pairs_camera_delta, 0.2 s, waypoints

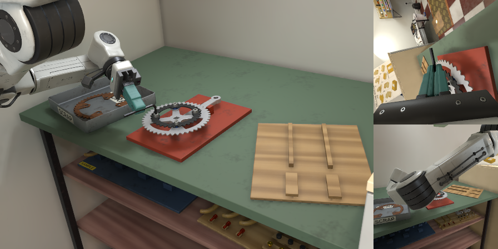R -124 -44 1083, 48 76 -43, -22 58 78, 5. Base. Camera 575, -9 -87 -48

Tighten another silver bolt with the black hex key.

position x=+1 y=+0 z=-2 rotation rx=-0.1 ry=-2.7 rz=-1.8 grip=-5 | base forward=+0 left=+0 turn_left=+0.0
